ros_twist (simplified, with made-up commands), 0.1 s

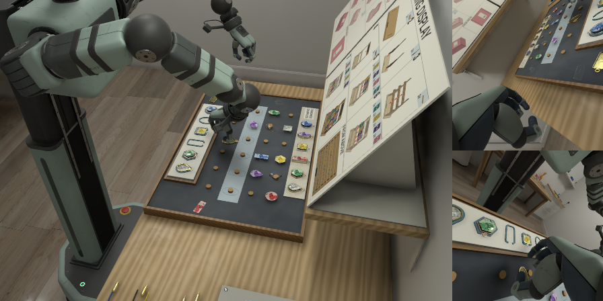R 433 -6 57, 0 0 -100, -77 63 0, 19, tips 13 17 90, 14 61 91, 5 37 62, -8 34 55. L 408 375 83, 0 1 -100, -92 38 0, 7, tips 15 -25 91, 15 -54 92, 5 -36 63, -8 -34 55. Base. Camera 705 -895 805, -21 73 -65, 97 26 -3

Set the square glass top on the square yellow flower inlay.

right_twist: {linear: {x: 0.138, y: -0.071, z: 0.005}, angular: {x: 0.00, y: 0.01, z: -1.30}}
right_gripper: {position: 0.019}
right_thumb: {thumb_x: 0.000, thumb_y: 0.000, thumb_z: 0.000}
right_index: {index_x: 0.000, index_y: 0.000, index_z: 0.000}
right_middle: {middle_x: 0.000, middle_y: 0.000, middle_z: 0.000}
right_ring: {ring_x: 0.000, ring_y: 0.000, ring_z: 0.000}
left_twist: {linear: {x: -0.003, y: 0.003, z: 0.000}, angular: {x: 0.00, y: 0.00, z: 0.00}}
left_gripper: {position: 0.008}
left_thumb: {thumb_x: 0.000, thumb_y: 0.000, thumb_z: 0.000}
left_index: {index_x: 0.000, index_y: 0.000, index_z: 0.000}
left_middle: {middle_x: 0.000, middle_y: 0.000, middle_z: 0.000}
left_ring: {ring_x: 0.000, ring_y: 0.000, ring_z: 0.000}
cmd_vel: {linear: {x: 0.000, y: 0.000}, angular: {z: 0.00}}
